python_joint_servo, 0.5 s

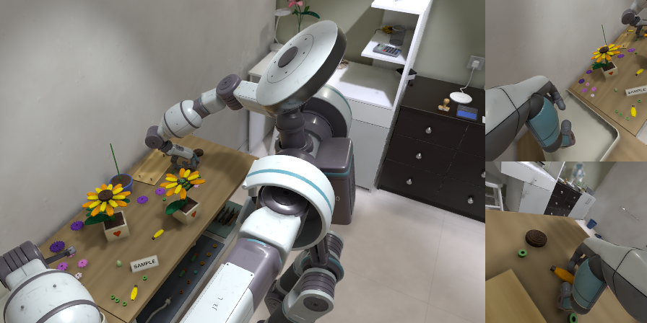R joints 84 40 -111 59 -86 94 -1, 637 -466 -1, -3 -1 -100, -93 -36 3, 17, tips 24 32 133, 26 85 135, 9 54 93. L joints 110 85 -100 112 91 -50 -3, 602 439 353, 0 0 -100, -87 49 0, 14, tips 24 -34 133, 26 -82 135, 9 -54 93. Torso joints 544. Base. Camera -88 828 1271, 24 -73 -64, -95 -31 0
right.servo_j([1.473, 0.699, -1.929, 1.026, -1.498, 1.648, -0.021])
right.gripper.move(0.017)
right.move_thumb(0.024, 0.032, 0.133)
right.move_index(0.026, 0.085, 0.135)
right.move_middle(0.009, 0.054, 0.093)
left.servo_j([1.914, 1.478, -1.753, 1.958, 1.585, -0.871, -0.045])
left.gripper.move(0.014)
left.move_thumb(0.024, -0.034, 0.133)
left.move_index(0.026, -0.082, 0.135)
left.move_middle(0.009, -0.054, 0.093)
torso.move(0.544)
base.move(0.000, 0.000, 0.000)

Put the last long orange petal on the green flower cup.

right.servo_j([1.471, 0.698, -1.929, 1.023, -1.499, 1.646, -0.022])
right.gripper.move(0.009)
right.move_thumb(0.024, 0.037, 0.133)
right.move_index(0.026, 0.080, 0.135)
